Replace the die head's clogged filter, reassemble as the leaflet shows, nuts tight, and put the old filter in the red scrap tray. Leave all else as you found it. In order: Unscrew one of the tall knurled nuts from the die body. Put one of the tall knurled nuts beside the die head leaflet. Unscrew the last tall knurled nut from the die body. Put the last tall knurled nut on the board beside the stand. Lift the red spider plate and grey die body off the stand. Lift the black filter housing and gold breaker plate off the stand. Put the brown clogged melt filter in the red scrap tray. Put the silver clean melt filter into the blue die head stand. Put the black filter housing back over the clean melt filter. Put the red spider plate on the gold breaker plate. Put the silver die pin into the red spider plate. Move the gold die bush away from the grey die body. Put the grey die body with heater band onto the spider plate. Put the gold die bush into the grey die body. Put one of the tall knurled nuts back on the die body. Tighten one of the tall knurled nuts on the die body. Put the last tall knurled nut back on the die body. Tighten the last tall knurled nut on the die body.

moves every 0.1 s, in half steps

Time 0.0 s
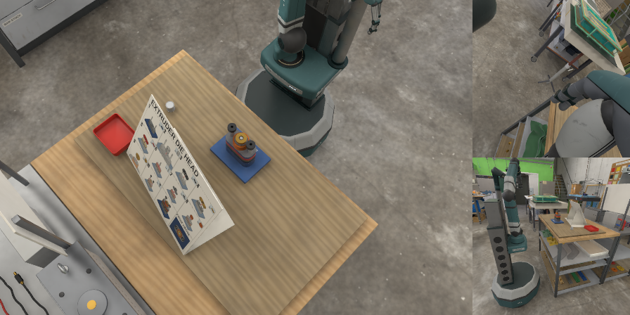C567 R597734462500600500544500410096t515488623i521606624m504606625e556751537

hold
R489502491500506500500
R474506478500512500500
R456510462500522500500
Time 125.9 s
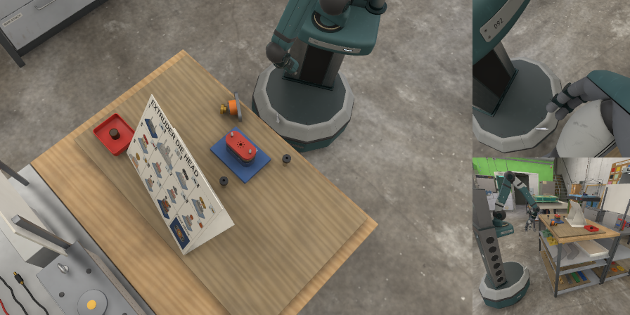C567 R551837494473576559584548477067t515506624i521587626m504587625e576715509

R517580520507474477500
R515584516507474477500
R515586513505474476500
R515588513507474474500
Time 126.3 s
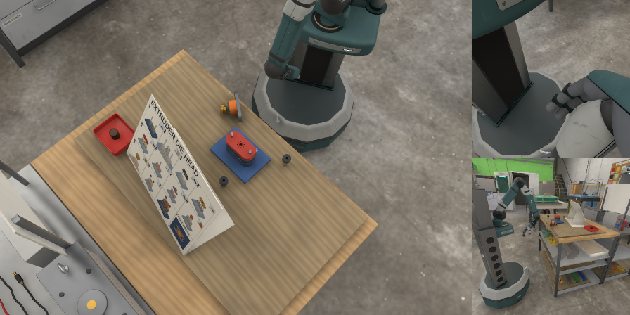C567 R555855497476578558594533496067t515506624i521587626m504587625e565725495

R514590512505476473500
R514590515504476474500
R515588513502478473500
R514584512504480474500
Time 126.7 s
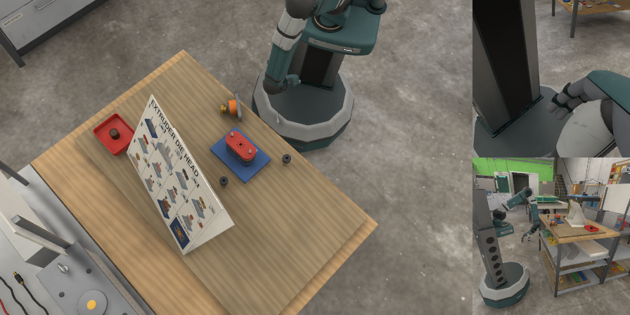C567 R558874499482580558598513513067t515506624i521587626m504587625e555743481

R512576510502482476500
R509558508500486482500
R506538505500490487500
R503518503
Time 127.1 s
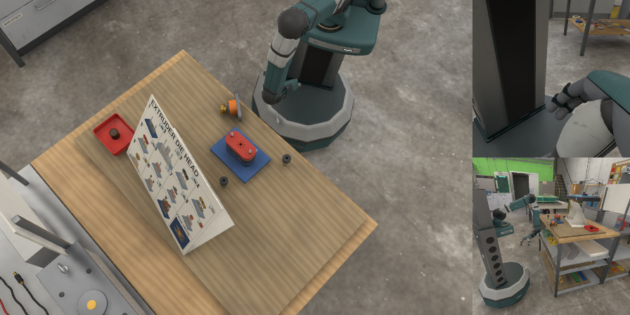C567 R560886501487581558597500522067t515506624i521587626m504587625e550758474

hold
hold
R499500502
R499508502e499506502
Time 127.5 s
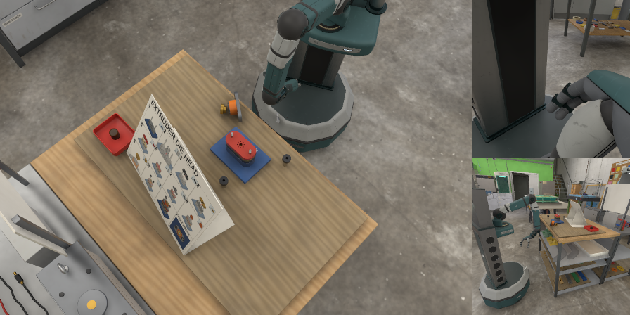C567 R560886501487581557597500522067t515506624i521587626m504587625e549758474

R500520500e500520500
R500534500500500500500e500534500
R500546500e498544499
R500552500e497552497
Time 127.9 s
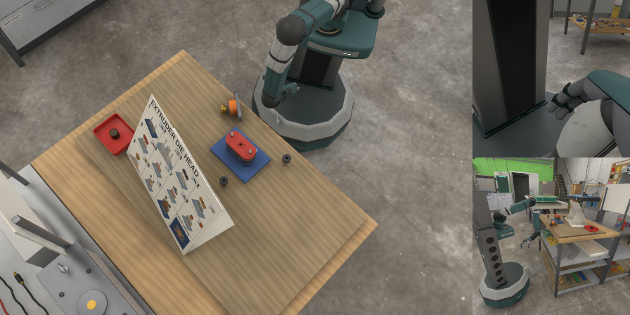C567 R560894501487581557597500522067t515506624i521587626m504587625e549765474

R500546500e498546499
R500542500e500542500
R500540500e502540501
R500544500e500542500
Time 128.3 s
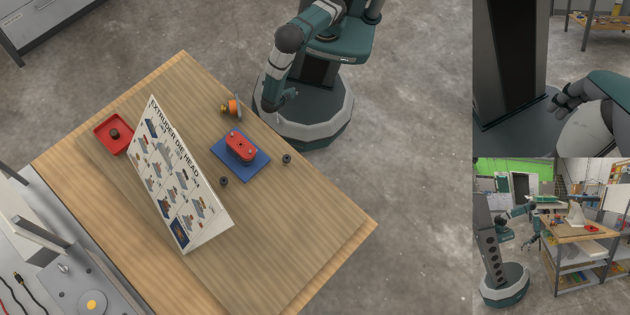C567 R560904501487581557597500522067t515506624i521587626m504587625e549775473

R500542500e500542500
R500542500e500542500
R500540500e502540501
R500542500e500542500
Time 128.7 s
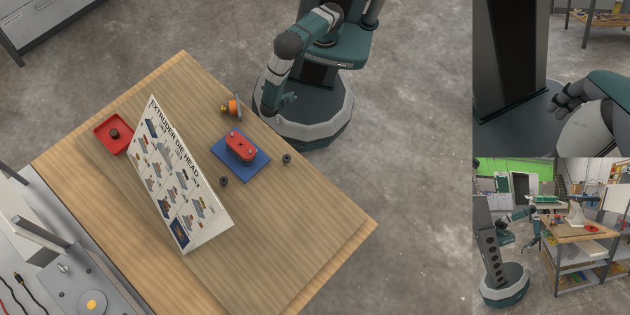C567 R560913501487581557597500522067t515506624i521587626m504587625e549784473

R500540500e500540500
R500532500e503532503
R500518500e503518505
hold
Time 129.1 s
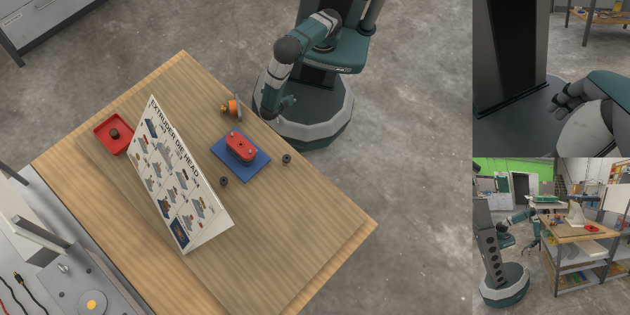C567 R560918501487581557597500522067t515506624i521587626m504587625e549791474

hold
R500500500
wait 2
Ri500501500m500498500
Rt500495500i499506500m500485495
